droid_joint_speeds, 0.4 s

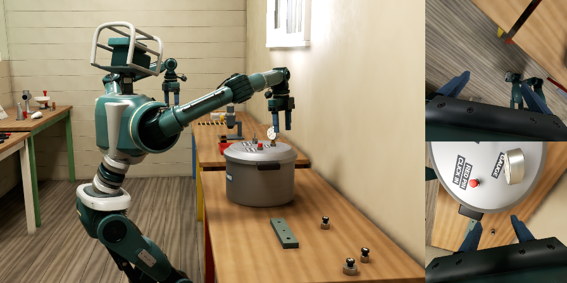R joints 120 30 -115 63 -67 95 105, 571 -252 320, 2 -7 -100, 97 24 1, 62. L joints 151 69 -132 92 110 -106 18, 401 440 351, 0 0 -100, 0 -100 0, 110. Torso joints 331. Base. Camera -506 -1622 629, 47 86 -20, 87 -49 -1

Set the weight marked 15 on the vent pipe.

[0.11, 0.56, -0.29, 0.62, -0.36, -0.24, -0.12, 0.43, 0.00, 0.00, 0.00, 0.00, 0.00, 0.00, 0.00, 0.00, 0.001, 0.000, 0.000, 0.000]
